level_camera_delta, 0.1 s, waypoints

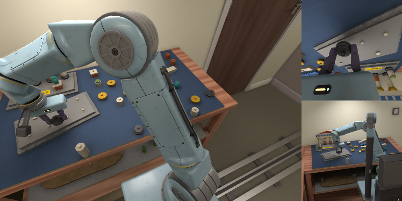R -347 423 279, 1 100 -1, -92 0 -38, 38. Base. Camera 505, 0 75 66, 100 0 0

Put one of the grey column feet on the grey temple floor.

R420506474501500501487 B500500500
